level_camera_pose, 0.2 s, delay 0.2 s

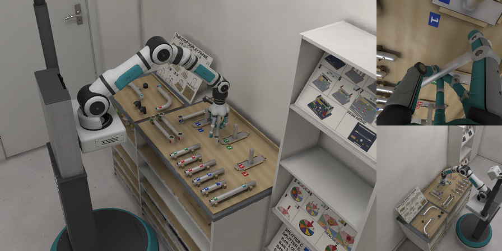R 167 1394 1836, 0 100 0, 99 0 -13, 14, tips 0 -13 146, 89 -29 145, 7 14 145, -7 14 145, -90 -29 145. Base. Camera 1488, 0 60 80, 100 -1 0
R542848709500600500599500487014t500500500i500500500m500500500r500500500l500500500 B500500500

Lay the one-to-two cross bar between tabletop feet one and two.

R544844713500600500580500440013t500532474m493474482r506473482
